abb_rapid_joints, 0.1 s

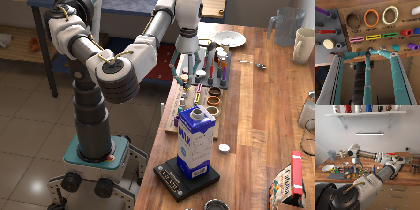R joints 93 49 -78 132 98 -99 -150, 457 -142 978, 0 0 -100, -60 -80 0, 13, tips 0 -12 199, 12 7 199, -11 7 200. Torso joints 316. Base. Camera 581 -1231 1770, -16 76 -63, 98 21 0
MoveAbsJ [93.5,49.5,-77.9,132.0,97.7,-99.0,-149.9], vmax, fine, tool0;
g_MoveTo 12.6;
Set_thumb [0.0,-11.6,199.0];
Set_index [12.1,7.0,199.0];
Set_middle [-10.6,6.6,199.5];
Set_torso [316.0];
Set_base [0.0,0.0,0.0];

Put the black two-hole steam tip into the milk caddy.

MoveAbsJ [91.7,51.2,-78.6,132.7,95.4,-98.5,-156.8], vmax, fine, tool0;
g_MoveTo 0.0;
Set_thumb [0.0,0.3,194.7];
Set_index [-2.1,-1.3,192.8];
Set_middle [4.6,-2.8,193.0];
